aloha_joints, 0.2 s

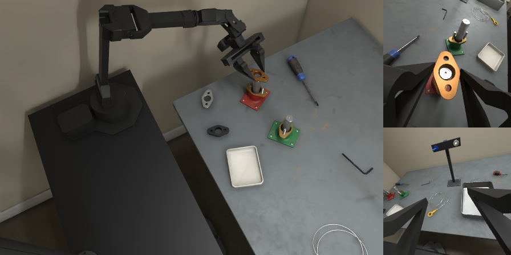R joints -66 -60 134 64 88 109, 262 -477 318, 88 22 -42, 24 -97 -1, 66. L joints 7 19 91 51 61 89, 529 268 144, 17 -71 -68, -97 -24 1, 41. Camera 140 -240 1086, 11 42 -90, 89 -44 -9
[0.130, 0.336, 1.581, 0.898, 1.073, 1.556, 0.62, -1.155, -1.052, 2.344, 1.110, 1.543, 1.903, 1.00]

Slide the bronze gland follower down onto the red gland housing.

[0.129, 0.338, 1.583, 0.909, 1.071, 1.544, 0.55, -1.155, -1.052, 2.344, 1.110, 1.543, 1.903, 1.00]
